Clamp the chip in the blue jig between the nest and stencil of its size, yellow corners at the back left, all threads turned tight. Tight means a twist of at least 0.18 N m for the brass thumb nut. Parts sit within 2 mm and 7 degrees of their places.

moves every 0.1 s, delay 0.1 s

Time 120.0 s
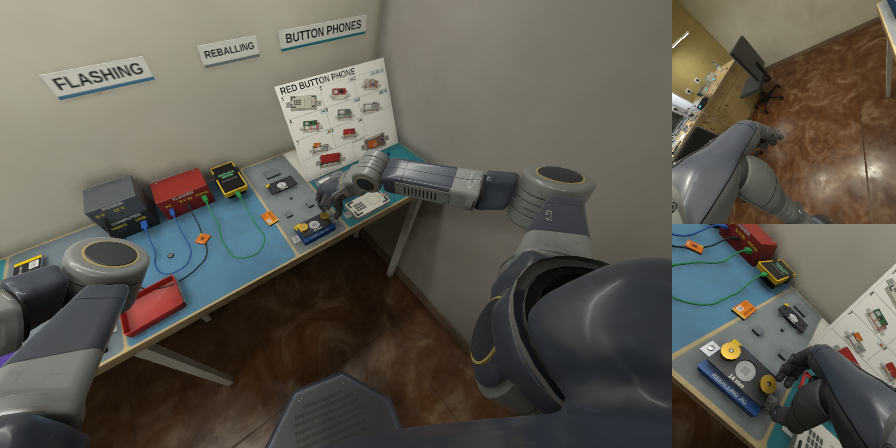C552 R494632371500600499432501573027t515526624i524569626m506568625r490540566l478539560e584569321 L382581214498600502536499593096t515512623i521394624m504394625r487393622l472396602e415578291 E481552

R473499484m500501500
R477499474
R489499471t509505500
R506499481t508508499e511500494
R522499498t502502500e517495491
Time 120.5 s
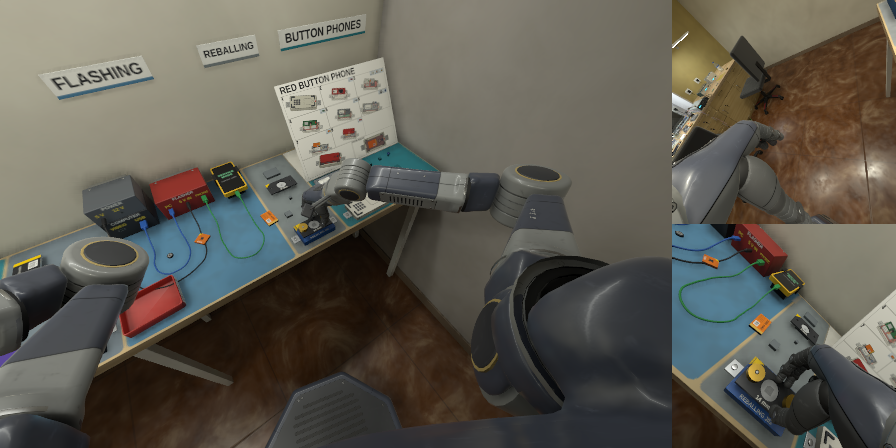C552 R488632362500600500432500573027t516525624i524568625m506568625r490540566l478539560e582571323 L382581214498600502536499593096t515512623i521394624m504394625r487393622l472396602e416578291 E481552

R529500514t499500500e518495490
R523501524e508495496
R512501526i500499500m499493498e497496503
R494499516i499495499e488499508
R478499501m500499500e481501511
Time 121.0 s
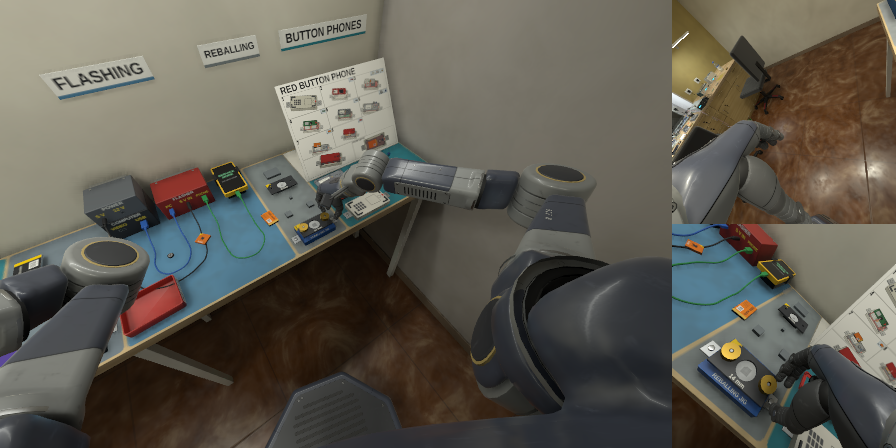C552 R494632371500600499432501573027t515526624i524568625m506568625r490540566l478539560e584569322 L382581214498600502536499593096t515512623i521394624m504394625r487393622l472396602e415578291 E481552

R473499485m500501500e482501510
R477499474i500501500
R489499471t509505500
R506499481t508508499
R522500498t502502500
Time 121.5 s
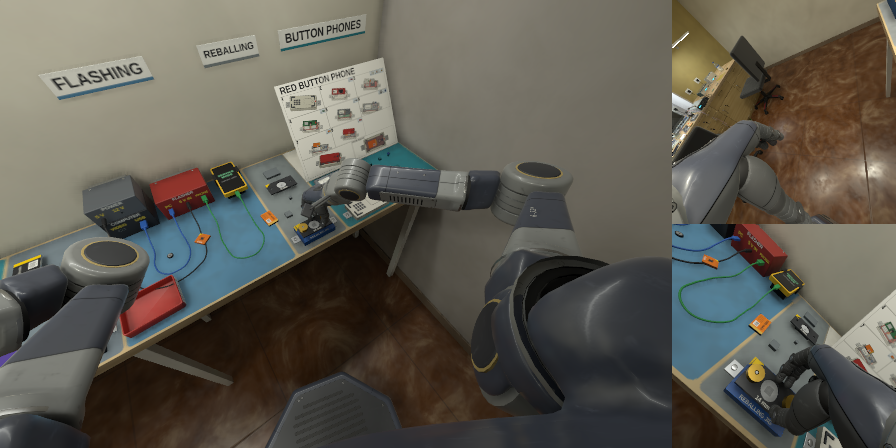C552 R488632362500600500432500573028t516525624i524569625m506569625r490540566l478539560e582570323 L382581214498600502536499593096t515512623i521394624m504394625r487393622l472396602e416578291 E481552

R529500513t499500500e518495490
R523500524e509493496
R514501527i499498500m499493499e499495502
R506500518
Rm500499500
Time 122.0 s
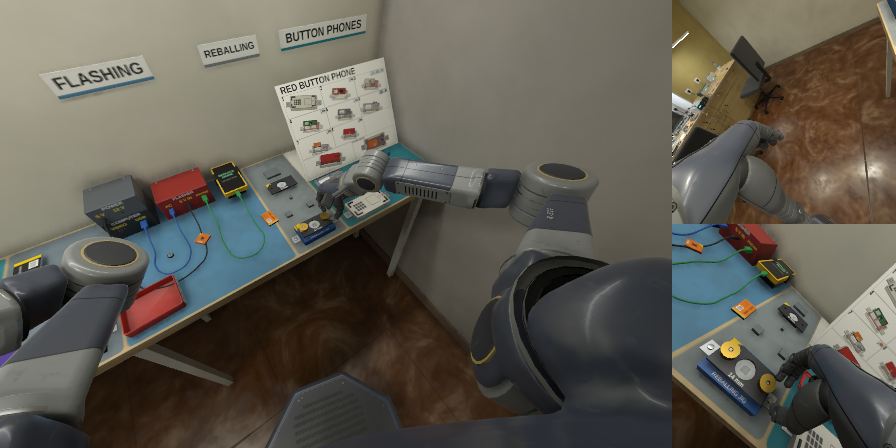C552 R497632371500600499432501573027t515526624i523568625m506568625r490540566l478539560e585568321 L382580214498600502536499593096t515512623i521394624m504394625r487393622l472396602e415578291 E481552

hold
Rm500501500
hold
hold
R488499498
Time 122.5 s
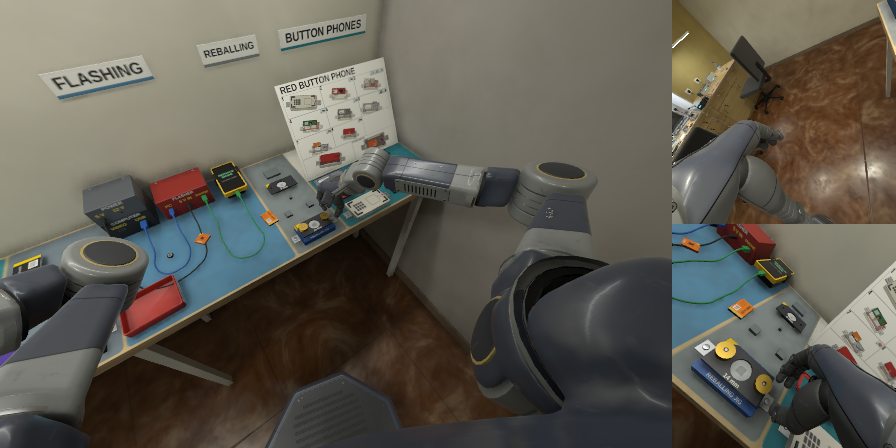C552 R496632372500600499432501573028t515525624i523568625m506569625r490540566l478539560e585568321 L382581214498600502536499593096t515512623i521394624m504394625r487393622l472396602e415578291 E481552

R476499495
R473500484
R477500474t502501500
R489499471t509505500e499501500
R507499481t508509500e509498495
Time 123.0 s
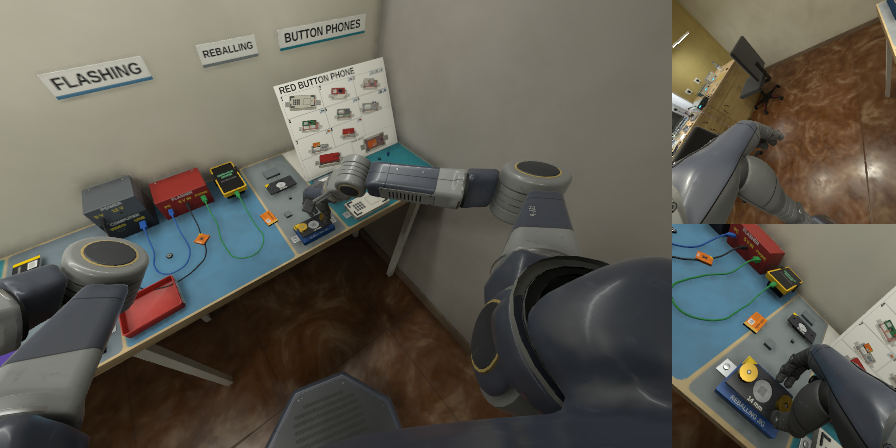C552 R486632363500600499432501573030t514523624i523568625m506569625r490540566l478539560e580569324 L382581214498600502536499593096t515512623i521394624m504394625r487393622l472396602e416578291 E481552

R522499498t502502500e518498490
R528500514t499500500e518496490
R524500525e509493496
R512500526i500499500m500493499
R494500515i499495499m500498499
